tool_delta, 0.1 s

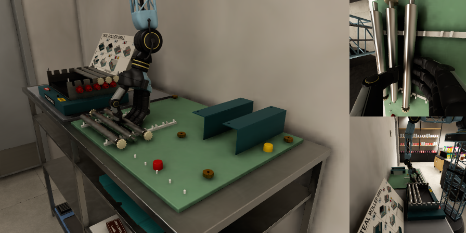R -176 341 878, -30 92 -25, 71 39 58, 20, tips 0 -22 175, 30 21 178, 0 21 178, -30 21 178. Base. Camera 384, 0 36 93, 100 0 0

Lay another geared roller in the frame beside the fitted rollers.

R502490475498500500485t500516494i500490497m500491497r500492498
